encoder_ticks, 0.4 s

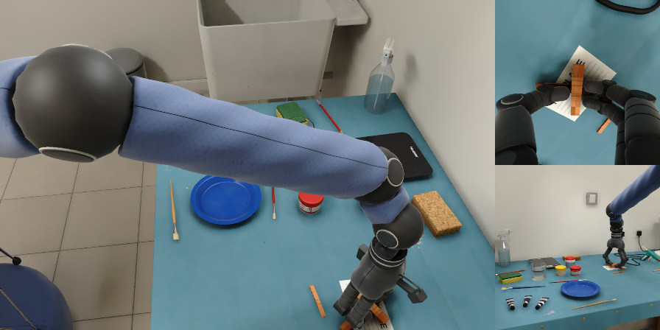R joints -37 117 -14 65 -46 40 -78, 543 -1040 7, -1 0 -100, -97 25 1, 20, tips 0 -24 158, 15 19 160, -15 19 161. Torso joints 521. Camera 77 -1113 817, 55 44 -71, 62 -79 -1
1624,3380,1889,2782,1526,2506,1161,20,0,-24,158,15,19,160,-15,19,161,521

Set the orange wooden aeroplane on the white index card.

1640,3386,1879,2786,1518,2510,1158,23,0,-25,159,15,20,160,-15,20,161,521
